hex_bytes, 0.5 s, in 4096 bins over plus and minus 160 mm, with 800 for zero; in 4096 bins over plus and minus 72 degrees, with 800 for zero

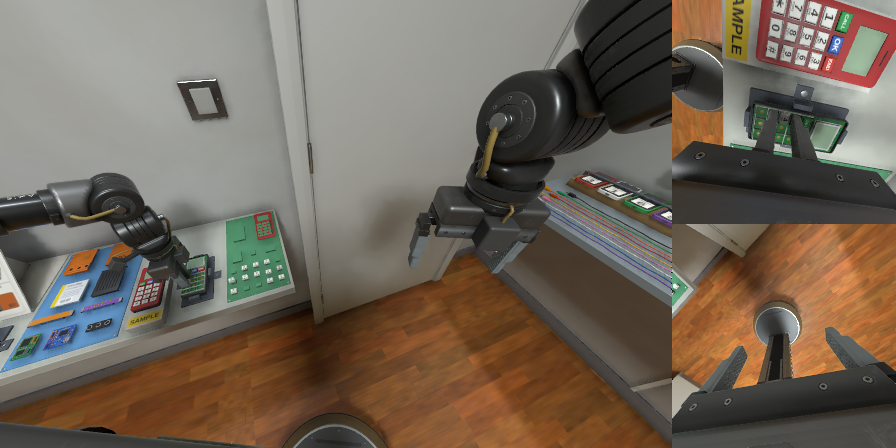R 180 276 208, 0 100 0, 100 0 -7, 110. L -428 549 352, 0 100 0, -34 0 94, 19. Camera 596, 0 69 73, 100 0 0

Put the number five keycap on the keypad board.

8008008008008008000005A97B97B9800800800D2E
